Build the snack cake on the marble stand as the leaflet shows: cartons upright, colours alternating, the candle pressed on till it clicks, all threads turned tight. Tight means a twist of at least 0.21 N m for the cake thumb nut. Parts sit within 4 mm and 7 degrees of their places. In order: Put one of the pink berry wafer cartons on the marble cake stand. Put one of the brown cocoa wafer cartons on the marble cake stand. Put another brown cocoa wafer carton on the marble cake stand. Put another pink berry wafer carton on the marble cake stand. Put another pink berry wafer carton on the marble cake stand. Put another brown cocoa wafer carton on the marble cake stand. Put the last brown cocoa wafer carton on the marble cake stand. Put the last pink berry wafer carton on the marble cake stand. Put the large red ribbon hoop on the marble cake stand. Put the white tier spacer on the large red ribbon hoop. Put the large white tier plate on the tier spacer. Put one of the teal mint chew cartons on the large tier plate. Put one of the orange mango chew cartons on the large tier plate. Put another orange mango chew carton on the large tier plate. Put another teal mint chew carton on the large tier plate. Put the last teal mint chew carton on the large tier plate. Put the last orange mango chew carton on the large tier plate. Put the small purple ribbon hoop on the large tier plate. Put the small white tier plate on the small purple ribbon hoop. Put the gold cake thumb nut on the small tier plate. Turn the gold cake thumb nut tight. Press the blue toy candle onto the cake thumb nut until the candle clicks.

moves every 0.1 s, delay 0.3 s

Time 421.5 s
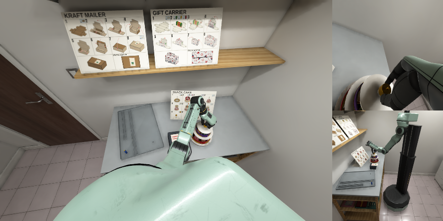C552 R581688368500600500589500454014t517532648i521576650m508554576r487552567e517644300 E457552

hold
Rt501499500i500500499
Rt501497500i499502500
Rt502494500i499507500m500499504r500498504
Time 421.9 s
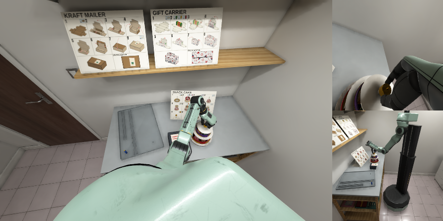C552 R581688368500600500589500454017t515530648i521578650m508554576r487552567e517644300 E457552

Rt503494500i499510500m500498508r500497507
Rt502497500i499507500m500498509r500497508
Rm499500507r500499507
Rt501500500m499500505r500500505
Rr500500503
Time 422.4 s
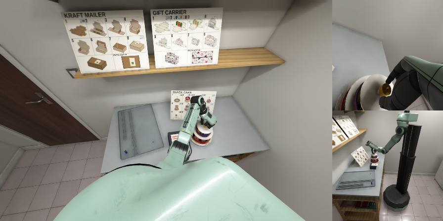C552 R581688368500600500588500453025t518525648i520585650m508553580r487550571e517644301 E457552

Ri500499500m500500503r500500502
hold
Rt500501500
hold
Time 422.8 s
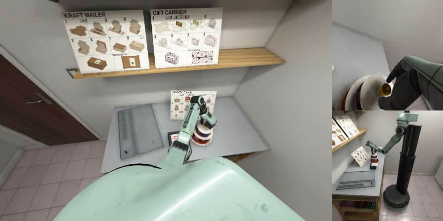C552 R581688368500600500588500453027t519524648i519588650m508552589r487549579e517644301 E457552

R500497500i500498500
R500484500t500504500i500495500
R497473499500499500500t500504500
R482479496498493500500t500504500i500495500
R465492492497486501500t500504500i501495500
R457501490496483502500
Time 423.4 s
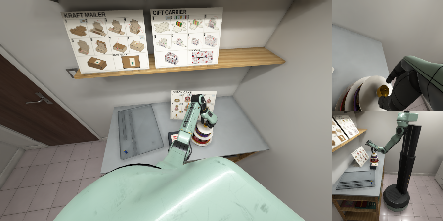C552 R581683368500600500589500453023t519527648i520585650m508552589r487549579e517644301 E457552

R455504489496482501500t500499500i500499500
R455506489496481501500t501506499i501493499m500500499r500500499
R455508490496481501500t500501500i500499500m500501500r500500501
R456508490496482501500t500501500i500498500r500500501
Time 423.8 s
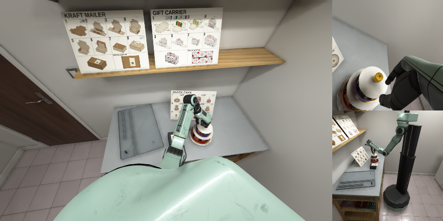C552 R566679365499600496596500473016t519531648i521580650m508552589r487549579e511649295 E457552

R456507490495482501500i499503500m500500501
R455507490495482501500
R455508490496482500500
R455508489496482500500
